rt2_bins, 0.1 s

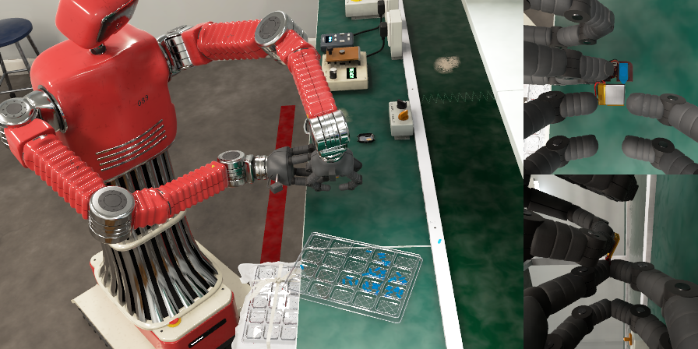R 586 283 87, 71 70 0, 0 0 -100, 0, tips 18 -6 146, 18 5 146, -18 5 145, -18 -5 145. L 634 254 76, -29 29 -91, 70 71 0, 19, tips 18 18 131, 18 -17 130, -18 -17 130, -18 17 130. Camera 1533 -552 1050, -66 44 -61, 63 77 -13

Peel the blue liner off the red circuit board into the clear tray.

0 128 128 128 128 128 128 255 128 128 128 128 128 128 128 128 128 128 128 128 130 129 131 128 128 127 216 128 128 128 128 128 128 128 128 128 128 128 128
